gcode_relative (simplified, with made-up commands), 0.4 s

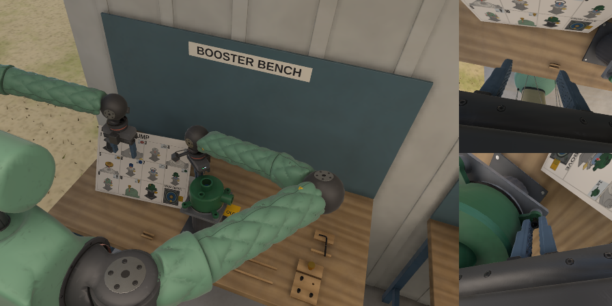R 698 -115 942, -3 -2 -100, 66 75 -3, 12. L 617 147 1062, 0 0 -100, -1 -100 0, 68. Base. Camera -151 -510 1997, 68 22 -70, 34 -94 4

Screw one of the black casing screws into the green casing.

T1 G91 G1 X0.1 Y0.7 Z0.1 A-4.0 B-1.2 C-36.3 S0.0
